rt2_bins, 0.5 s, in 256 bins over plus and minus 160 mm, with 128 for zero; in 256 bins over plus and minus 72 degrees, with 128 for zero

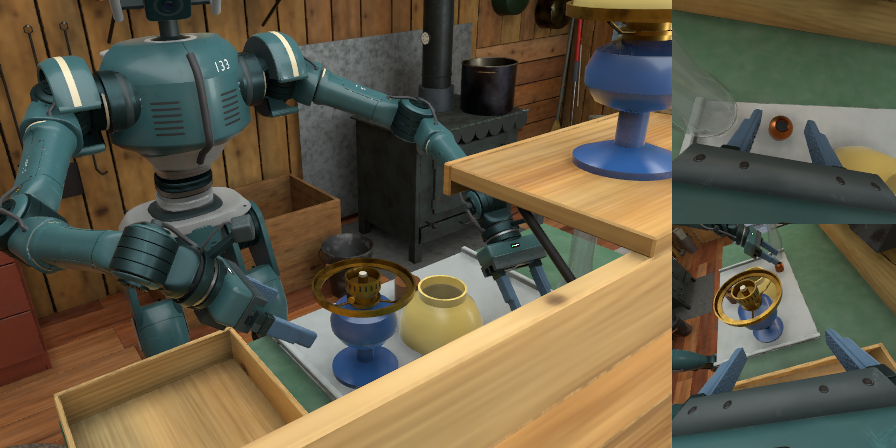R 614 -105 216, 8 76 -64, 100 -10 0, 110. L 666 359 69, 72 -15 -68, -21 -98 1, 60. Base. Camera 1185 -395 642, -76 50 -42, 57 82 -4

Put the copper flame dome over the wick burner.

0 128 128 128 128 128 128 0 133 125 108 128 128 128 116 128 128 128
